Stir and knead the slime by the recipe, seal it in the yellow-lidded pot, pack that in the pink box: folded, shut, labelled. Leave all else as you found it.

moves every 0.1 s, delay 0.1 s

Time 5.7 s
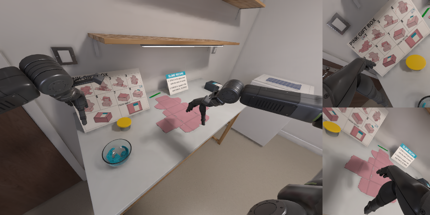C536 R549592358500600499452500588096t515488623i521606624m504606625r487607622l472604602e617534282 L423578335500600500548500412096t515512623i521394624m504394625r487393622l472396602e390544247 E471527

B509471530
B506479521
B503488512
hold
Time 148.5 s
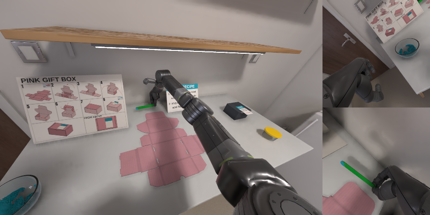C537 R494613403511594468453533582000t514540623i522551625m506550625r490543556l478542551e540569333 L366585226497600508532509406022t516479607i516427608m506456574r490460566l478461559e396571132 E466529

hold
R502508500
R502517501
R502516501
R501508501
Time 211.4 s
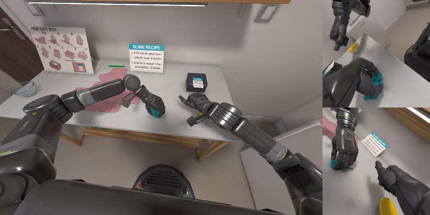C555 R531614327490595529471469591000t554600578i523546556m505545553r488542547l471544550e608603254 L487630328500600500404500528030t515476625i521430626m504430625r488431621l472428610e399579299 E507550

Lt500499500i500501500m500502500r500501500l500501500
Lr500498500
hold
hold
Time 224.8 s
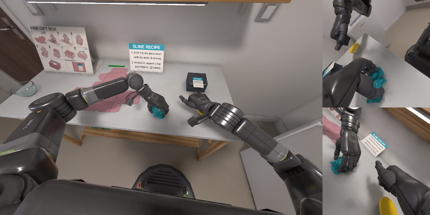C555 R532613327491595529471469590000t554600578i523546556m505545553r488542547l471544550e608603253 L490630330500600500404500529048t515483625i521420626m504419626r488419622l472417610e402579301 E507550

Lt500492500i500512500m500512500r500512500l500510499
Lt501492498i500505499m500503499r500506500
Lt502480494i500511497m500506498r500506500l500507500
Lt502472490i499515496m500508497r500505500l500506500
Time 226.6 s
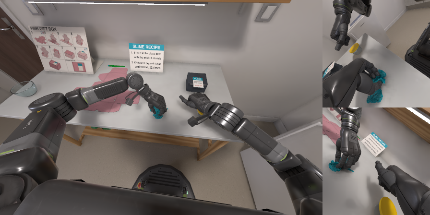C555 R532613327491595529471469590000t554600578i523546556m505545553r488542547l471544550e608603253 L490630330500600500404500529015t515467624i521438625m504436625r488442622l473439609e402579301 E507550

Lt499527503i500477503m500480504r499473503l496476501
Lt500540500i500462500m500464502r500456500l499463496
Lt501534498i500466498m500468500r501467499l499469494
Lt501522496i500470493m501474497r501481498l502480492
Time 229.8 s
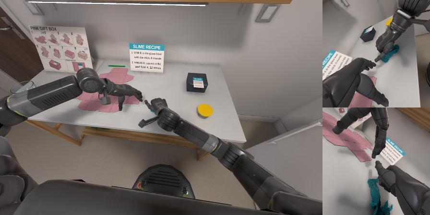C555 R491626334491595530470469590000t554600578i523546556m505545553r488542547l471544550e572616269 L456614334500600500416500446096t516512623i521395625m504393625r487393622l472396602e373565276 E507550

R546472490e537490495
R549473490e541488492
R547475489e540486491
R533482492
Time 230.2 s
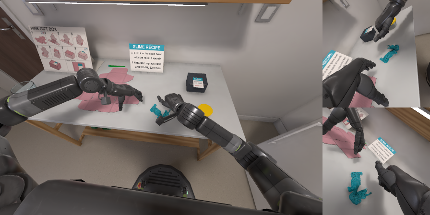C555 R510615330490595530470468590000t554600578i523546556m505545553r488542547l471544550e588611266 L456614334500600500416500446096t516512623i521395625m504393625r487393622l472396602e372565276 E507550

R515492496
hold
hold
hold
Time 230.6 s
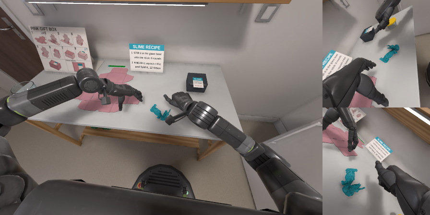C555 R513613329491595530470469590000t554600578i523546556m505545553r488542547l471544550e591610265 L456614334500600500416500446096t516512623i521395625m504393625r487393622l472396602e372565276 E507550

hold
L502499499
R502499500 L502499499
L502499499
hold
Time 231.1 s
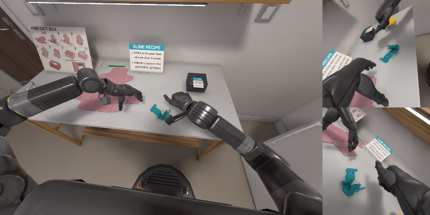C555 R513613329491595530470469590000t554600578i523546556m505545553r488542547l471544550e591610265 L456614334500600500416500446096t516512623i521395625m504393625r487393622l472396602e372565276 E507550

hold
R521499496 L521501501500513500500e512503518
R542500492 L540503502500526501500
R554500491500501501500 L552503503500533501500
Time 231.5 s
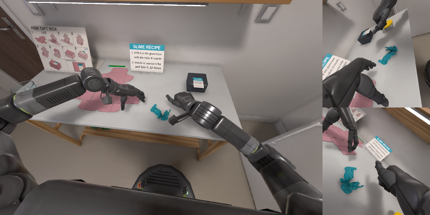C555 R519613328491595530470469590000t554600578i523546556m505545553r488542547l471544550e594609264 L462614334501600500410500456096t516512623i521395625m504394625r487393622l472396602e375566278 E507550

R550500491 L552503503500533500500
R530499494 L549503503501533500500
L546505503501532500500
R500499499 L540509502500529500500
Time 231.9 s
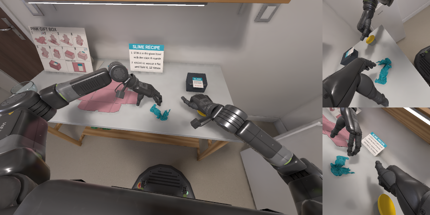C555 R534614326490595530471469590000t554600578i523546556m505545553r488542547l471544550e609603250 L484617336499600500400499508096t516512623i521395625m504394625r487393622l472396602e396573300 E507550

L531515502500522500500
L518523501500513500500e523510509
L507527500e509510501
L500519499
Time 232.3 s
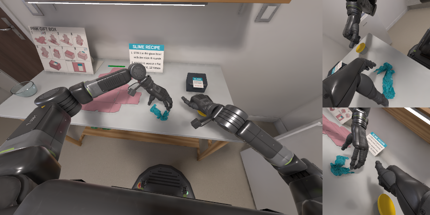C555 R534614325490595530471469590000t554600578i523546556m505545553r488542547l471544550e609603250 L493626336499600499404499529096t516512623i521395625m504394625r487393622l472396602e407577305 E507550

hold
hold
hold
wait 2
L499499499
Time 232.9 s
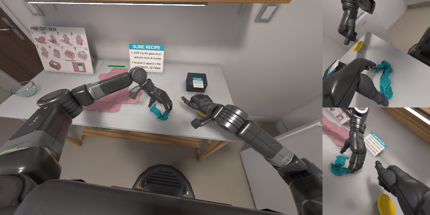C555 R534614325490595530471469590000t554600578i523546556m505545553r488542547l471544550e609603250 L493627336499600500404499529096t516512623i521395625m504394625r487393622l472396602e407578304 E507550

R499499499 L498499499
hold
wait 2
L500504499501500499500t499495501i500506501m500506500r500505500l500504502
L501508499t499489501i500511501m500511500r500511500l500509504
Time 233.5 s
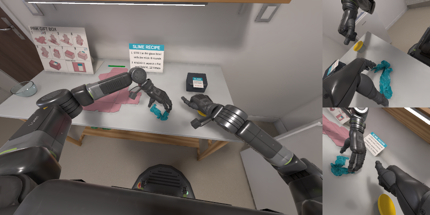C555 R534614325490595530471469590000t554600578i523546556m505545553r488542547l471544550e609603250 L493628336499600500404499529096t516512623i521395625m504394625r487393622l472396602e407578304 E507550

L500507499t500488501i500511500m500512500r500511500l500510505
Lt500487500m500512500r500511500l500510504
Lt500488500i500508499m500512500r500511500l499511502
L500499499t500487500i500512500m500512500r500511500l500511501
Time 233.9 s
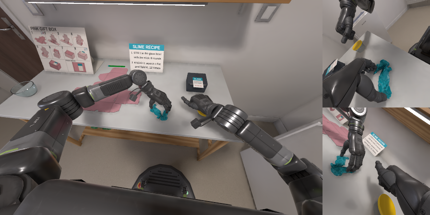C555 R534614325490595530471469590000t554600578i523546556m505545553r488542547l471544550e609603250 L493630336500600501404500529075t515498624i521407625m504408625r487407622l473409609e407579304 E507550

Lt500486500i500513500m500512500r500511500l500511500
Lt500488500i500513500m500512500r500512500l500510500
Lt500490500i500512500m500512500r500512500l500510500
Lt500491500i500511500m500510500r500512500l500504500
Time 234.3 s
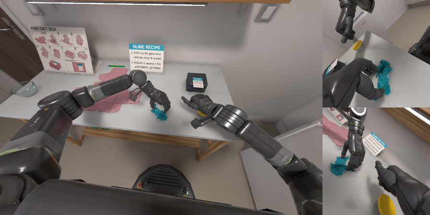C555 R534614325490595530471469590000t554600578i523546556m505545553r488542547l471544550e609603250 L493630336500600501404500529046t515484624i521422625m504423625r487422622l473424610e407579304 E507550

L500499499500501499500t500492500i500505500m500505500r500506500l500503500
Lt500497500i500504500m500503500r500504500
L500499499500500500500t500497500
Lt501491498i500506499m500504499r500506500l500506500
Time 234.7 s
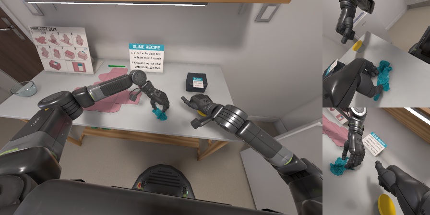C555 R534614325490595530471469590000t554600578i523546556m505545553r488542547l471544550e609603250 L493630336501600500404501529032t515477625i521430625m504431625r487430622l473429610e407580304 E507550

Lt502481495i500511497m500506498r500506500l500506500
Lt502479494i500512497m500507498r500506500l500506500
Lt501489497i500507499m500504499r500504500l500504500
Lt500500501i500501501m500502501r500503500l500504500
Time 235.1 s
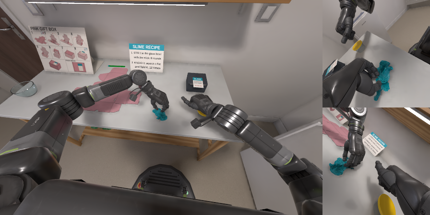C555 R534614325490595530471469590000t554600578i523546556m505545553r488542547l471544550e609603250 L493630336500600500404500529006t516460620i521440623m504437624r487437622l473435610e407579304 E507550

Lt500507503i500499501r500503500
Lr500503500l500503500
Lt500505502m500501501r500504500l500503500
Lt500503501i500499501m500501500
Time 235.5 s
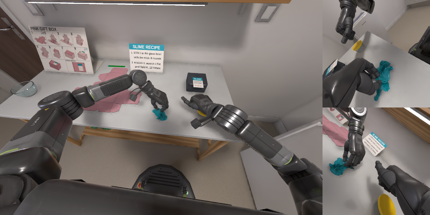C555 R534614325490595530471469590000t554600578i523546556m505545553r488542547l471544550e609603250 L493630336500600500404500529011t516465623i521439624m504438625r487441622l473439610e407579304 E507550

Lt499503501l500502500
Lm500501500r500501500l500502500
Ll500501500
Lt500511503i501490503m500489503r499489503l498490502
Lt500529503i501474503m500469503r500473504l497475501
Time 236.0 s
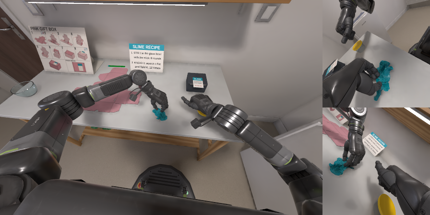C555 R534614325490595530471469590000t554600578i523546556m505545553r488542547l471544550e609603250 L493630336500600500404500529017t515470624i521437626m504438626r487442623l472440610e407579304 E507550

Lt500540499i500459499m500463501r500458501l499461495
Lt500537495i500464496m500465497r501467499l501466492
Lt501528493i500470493m500478497r501480497l500480492
Lm500490498r500488497l501491495
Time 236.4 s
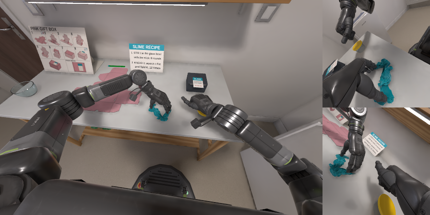C555 R534614325490595530471469590000t554600578i523546556m505545553r488542547l471544550e609603250 L493630336500600500404500529096t515512623i521395624m504396626r487401624l471400605e407579304 E507550

Lt500503499i500497499
Lt499496502i500504502
Li500506503
Lt500496501
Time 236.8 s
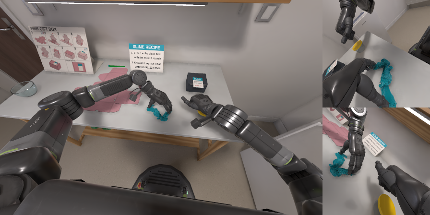C555 R534614325490595530471469590000t554600578i523546556m505545553r488542547l471544550e609603250 L493630336500600500404500529096t515515622i521391623m504393625r487393622l472399604e407579304 E507550

hold
L499496499
L497479499
R496500500 L492462498500498500500
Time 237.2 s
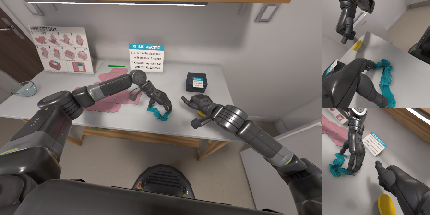C555 R534614325490595530471469590000t554600578i523546556m505545553r488542547l471544550e609603250 L493627336500600500404500529096t515512623i521394624m504393625r487393622l472398604e406578304 E507550

R477506503 L481465497500488500500
R456512507 L470480495500477500500
R443515509e451523529 L461490495500471500500e455487473
R441516509 L458492495499470500500
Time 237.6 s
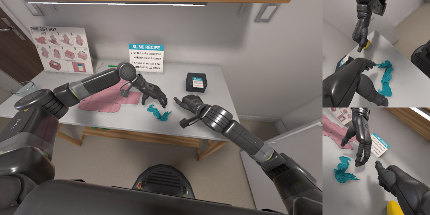C555 R519618328490595529471469591000t554600578i523546556m505545553r488542547l471544550e596611258 L482617335500600501400500502096t515512623i521394624m504393625r487393622l472398604e392572297 E507550

R443516509500500500500 L459493494499470500500
R444516508 L460493494500470500500
R446517508 L459493494500470500500
R452519507e459507510 L462493494500472500500
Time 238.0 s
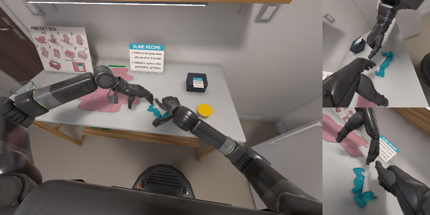C555 R496625332490595529471470591000t554600578i523546556m505545553r488542547l471544550e575617266 L465614333500600500408500460096t515512623i521394624m504393625r487393622l472398604e377567282 E507550

R468526504 L476495496500482500500
R487531502 L493498498500493500500
R499528500
R503519500
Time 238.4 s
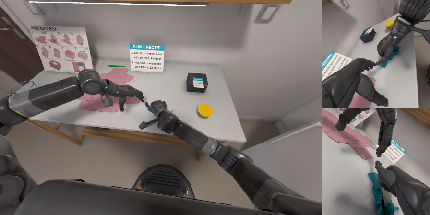C555 R487637334490595529471470591000t554600578i523546556m505545553r488542547l471544550e569620265 L459614332501600500416501445096t515512623i521394624m504393625r487393622l472398603e373565277 E507550

R502513499
R500512499
R500508499
hold
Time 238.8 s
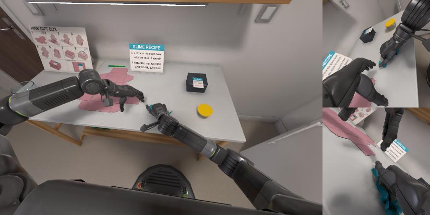C555 R487641334490595530471468590000t554600578i523546556m505544553r488542547l471544550e569621263 L458614332500600500416501445096t515512623i521394624m504393625r487393622l472398603e373565277 E507550

hold
R502502499
R502484499
R506464498e503490515
R516454496
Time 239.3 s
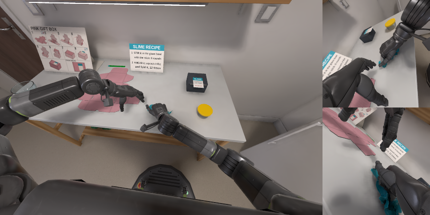C555 R488637334490595529471469591000t554600578i523546556m505545553r488542547l471544550e569619265 L458614332500600500416501445096t515512623i521394624m504393625r487393622l472397603e373565277 E507550

R530460494
R541469491
R547472490
R549473489
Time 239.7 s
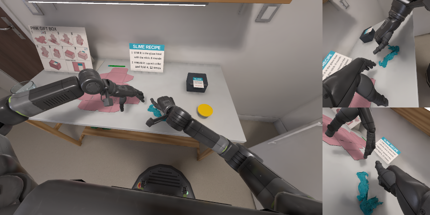C555 R501621331490595529471469590000t554600578i523546556m505545553r488542547l471544550e581615265 L459614332500600500416501445096t515512623i521394624m504393625r487393622l472397603e373565277 E507550

R545476490e539484492
R529484493
R512493497
hold
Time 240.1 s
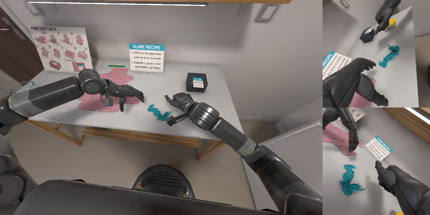C555 R515613328490595529471469590000t554600578i523546556m505545553r488542547l471544550e592611263 L458613332500600500416501445096t515512623i521394624m504393625r487393622l472397603e373565277 E507550

hold
hold
hold
R502500500
L502499499
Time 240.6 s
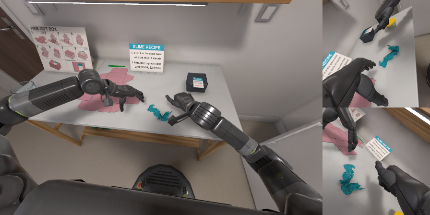C555 R515613328490595529471469591000t554600578i523546556m505545553r488542547l471544550e592611263 L458614332500600500416501445096t515512623i521394624m504393625r487393622l472397603e373565277 E507550

hold
hold
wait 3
R503499499 L503499499500502500500
R516499496 L518501496500513500500
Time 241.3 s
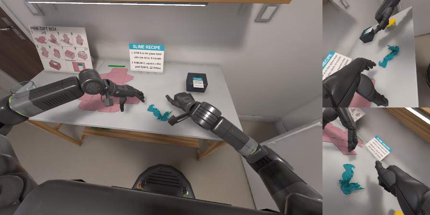C555 R516613328490595529471469591000t554600578i523546556m505545553r488542547l471544550e593610263 L459614332500600500416501446096t515512623i521394624m504393625r487393622l472397603e373565277 E507550

R531499494 L534502492500526501500
R540499493500499500500 L545503490500533501500
R539499493 L546504490500533500500
R524499495 L544504490499533500500e536509534
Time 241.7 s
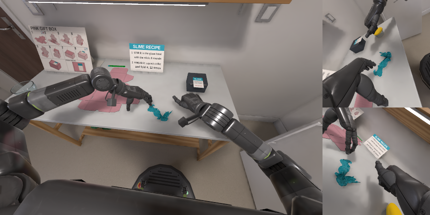C555 R528613326490595529470469590000t554600578i523546556m505545553r488542547l471544550e605606253 L472615329500600500402500479096t515512623i521394624m504393625r487393622l472397603e383570289 E507550

L541505490500532500500
L535508492500528500500
L528516493500522500500
L516523496500513500500
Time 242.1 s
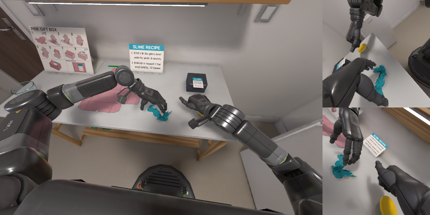C555 R532614325490595529470469590000t554600578i523546556m505545553r488542547l471544550e607605252 L488619326499600499402499522096t515512623i521394624m504393625r487393622l472397603e398574301 E507550

R500499499 L506528498
R500499499 L500519499
hold
hold
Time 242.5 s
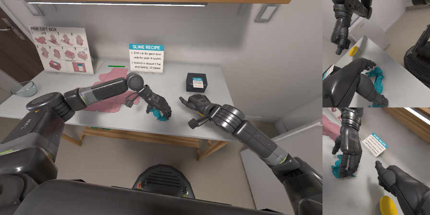C555 R532614325490595529470469590000t554600578i523546556m505545553r488542547l471544550e607605252 L491628325499600499404499530096t515512623i521394624m504393625r487393622l472397603e401578301 E507550

hold
hold
L500499499
hold
L499499499
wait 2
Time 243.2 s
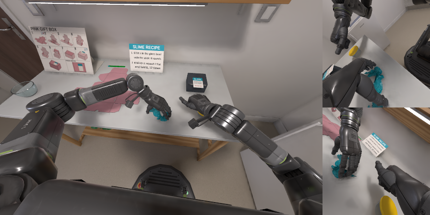C555 R532614325490595529470469590000t554600578i523546556m505545553r488542547l471544550e607605252 L491628325499600500404499529096t515512623i521394624m504393625r487393622l472397603e401579301 E507550

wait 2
L500504499t500489502i500508501m500505500r500505500l500504502
L501508499500500499500t500484502i500514501m500510500r500510500l500508504
L501507499t500483501i500515501m500512500r500511500l500510505
Lt500488500i500512500m500512500r500511499l500511504
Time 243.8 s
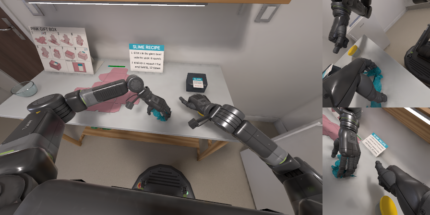C555 R532614325490595529470469590000t554600578i523546556m505545553r488542547l471544550e607605252 L491630325500600499404500529083t515500625i521405625m504400625r487400622l473404607e401579300 E507550

Lt500489500i500513500m500512500r500511500l500512502
Lt500487500i500512500m500512500r500511500l500511501
Lt500485500i500512500m500512500r500512500l500511500
Li500512500m500512500r500512500l500510500
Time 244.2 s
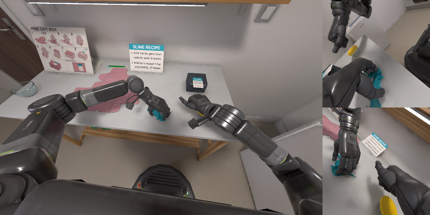C555 R532614325490595529470469590000t554600578i523546556m505545553r488542547l471544550e607605252 L491630325500600500404500529050t515483625i521421625m504416625r487415622l473420609e401580300 E507550

Lt500492500i500511500m500512500r500512500l500509500
Lt500498500i500505500m500512500r500512500l500504500
Lt500498500i500504500m500505500r500505500l500503500
Lm500505500r500505500
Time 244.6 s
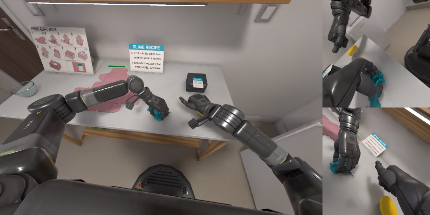C555 R532614325490595529470469590000t554600578i523546556m505545553r488542547l471544550e607605252 L491630325500600500404500529032t515476625i521430626m504429625r487429622l473428609e401580300 E507550

Lt500494499i500505499m500501499r500506500l500505500
Lt500499500i500501500m500502500r500502500l500501500
Lt500495499i500503499r500505500l500505500
Lt500492498i499505499m500503500r500504500
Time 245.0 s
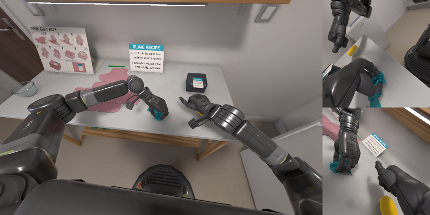C555 R532614325490595529470469590000t554600578i523546556m505545553r488542547l471544550e607605252 L491630325500600500404500529027t515473624i521432625m504430625r487433622l473431610e401580300 E507550

Lt501491498i499506499
Lt500495499i500504499r500503500l500502500
Lt500499500i500501500r500502500l500502500
Lt500502501m500501500r500502500l500502500
Lt500503501
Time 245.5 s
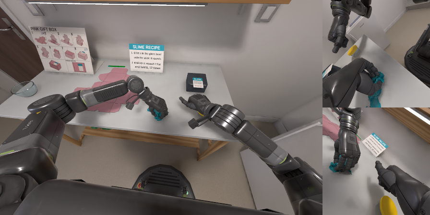C555 R532614325490595529470469590000t554600578i523546556m505545553r488542547l471544550e607605252 L491630325500600500404500529019t516469624i521436625m504433625r487438622l473436610e401580300 E507550

Lr500502500l500501500
Lm500501500l500501500
Lt500501500
Lt500502501i500499501
Lt499511502i500490503m500491502r500489502l498491501
Lt499528502i500472503m500476502r500471503l496472499
Lt500537499i500464500m500468502r500457500l499463494
Lt501530498i500468497m500467498r501465498l499472493
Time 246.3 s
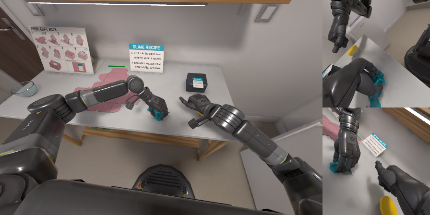C555 R532614325490595529470469590000t554600578i523546556m505545553r488542547l471544550e607605252 L491630325500600500404500529053t514487626i521420629m504419627r487421625l470419611e401580300 E507550

L500500499t501518497i500474493m500474496r501474495l502487495
Li500487495m500482495r501490497l502494497
Li500497499r500498499
L499496499i500503501m500502500r500503500l501497498
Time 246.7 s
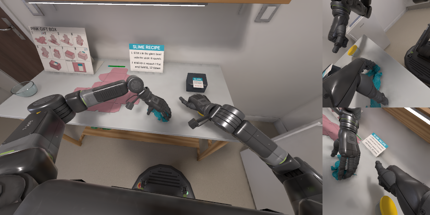C555 R532614325490595529470469590000t554600578i523546556m505545553r488542547l471544550e607605252 L491630325500600500404500529096t515511623i521390622m504387624r488390621l472398603e401580300 E507550

L497479500i500504502m500507502
R496500500 L493462501501497500500m500507502e490480502
R477506503 L482465503501487500500
R456513507 L469479504500477500500
